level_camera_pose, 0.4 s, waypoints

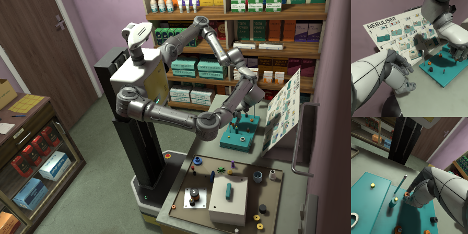R 126 1111 1176, -8 99 -11, -81 0 59, 4, tips 16 36 134, 17 64 136, 7 48 68, -11 46 60. L 238 1060 1373, -16 93 -34, -75 11 65, 32, tips 15 -27 134, 25 -74 136, 7 -75 135, -11 -43 71. Base. Camera 1168, -12 65 75, 98 18 0
R532778544492599489419500559004t500500500i500500500m500500500r500500500 L560765593484593466425511565032t500500500i500500500m500500500r500500500 B500500500

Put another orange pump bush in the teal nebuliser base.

R532781544492599489419500559000t500507498i501495498m501500503r500499502 L560765593484593466425511565031t500499499i501500500
